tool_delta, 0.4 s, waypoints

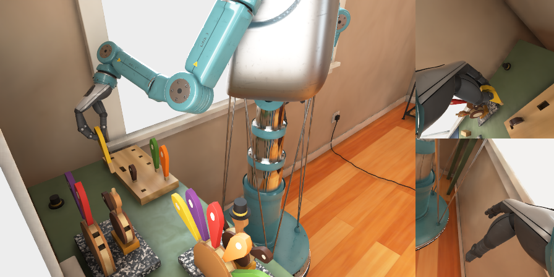R 296 644 1246, 0 100 0, -100 0 5, 96, tips 15 -12 123, 21 106 124, 4 106 125. L -320 398 722, 20 95 -26, 77 1 64, 8, tips 15 -34 125, 21 -56 126, 5 -57 125. Base. Camera 1336, -1 50 86, 100 2 0

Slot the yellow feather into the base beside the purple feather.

R500500500 L420371544502445499492t502487496i499509497m500504498
